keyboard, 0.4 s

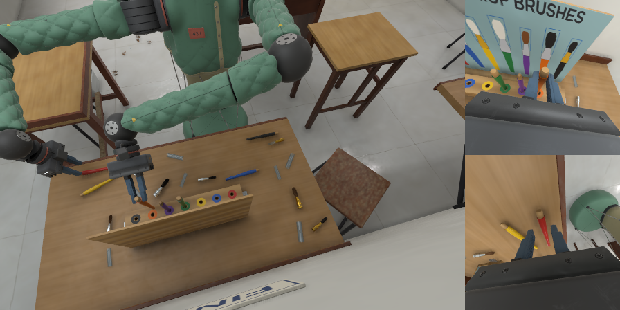R -580 749 328, 27 96 7, -23 0 97, 33. L -274 629 179, 22 50 -84, -97 4 -23, 16. Base. Camera 807, 0 89 45, 100 0 0

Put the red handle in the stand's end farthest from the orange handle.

L> a3 f4 s11 k2 q1 j2 x16
